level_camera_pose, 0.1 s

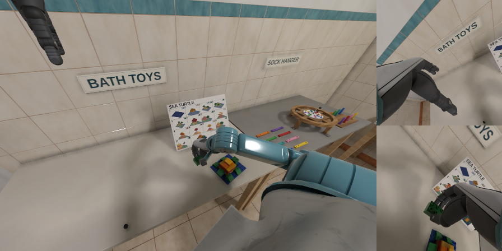R 52 470 360, 0 100 0, -50 0 87, 25, tips 15 27 124, 24 66 125, 6 67 125. L -246 36 266, 0 100 0, 63 0 -77, 96, tips 15 12 123, 21 -106 124, 4 -106 125. Base. Camera 634, 0 62 79, 100 0 0
R513618340500600500450500587025t500500500i500500500m500500500 L438509316500600500563500423096t500500500i500500500m500500500 B500500500

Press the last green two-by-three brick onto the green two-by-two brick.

R526615345500600500448500585010t505534486i497481493m499483493
